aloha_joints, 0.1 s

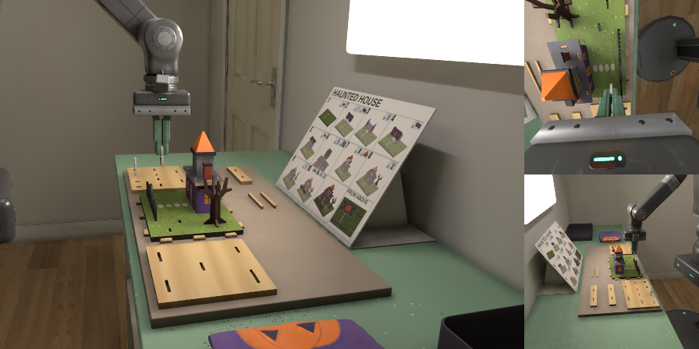R joints 5 31 103 0 46 95, 456 -96 144, 0 1 -100, -99 17 0, 3. Torso joints 477. Base. Camera 165 -1072 366, 46 85 -26, 88 -47 4
[0.080, 0.534, 1.799, 0.008, 0.810, 1.655, 0.03, 0.477, 0.000, 0.000, 0.000]

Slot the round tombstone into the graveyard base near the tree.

[0.211, 0.586, 1.766, -0.001, 0.790, 1.531, 0.00, 0.477, 0.000, 0.000, 0.000]
